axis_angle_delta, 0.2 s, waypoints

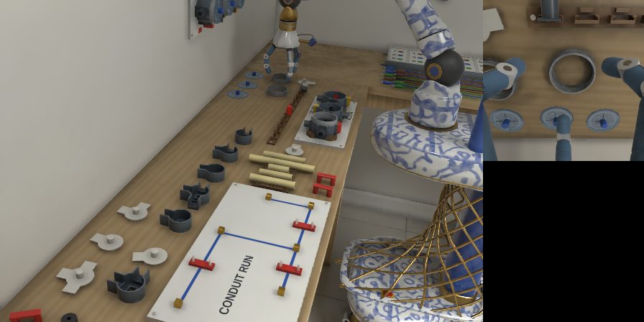R 560 -121 80, 0 0 -100, 51 86 -1, 89, tips 0 -53 147, 46 26 146, -45 26 147. Base. Camera 241 1546 655, 23 -84 -49, -96 -29 5

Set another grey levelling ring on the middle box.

position: 1.1 1.4 -2.5; rotation: 0.20 -0.79 -0.59 0.4; gripper: 8.8; thumb: 0.0 0.1 -0.1; index: 0.0 0.0 0.0; middle: 0.0 0.0 -0.1
base: 0.0 -0.1 0.0
